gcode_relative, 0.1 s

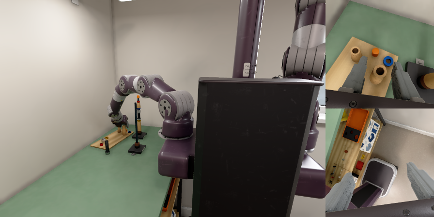R 287 -193 288, 24 36 -90, 51 -84 -20, 94. L 524 628 78, 73 7 -68, 10 -100 0, 45. Base. Camera -539 104 504, 94 21 -25, 22 -98 0

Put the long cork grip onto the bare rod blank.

T2 G91 G1 X0.2 Y0.2 Z-7.7
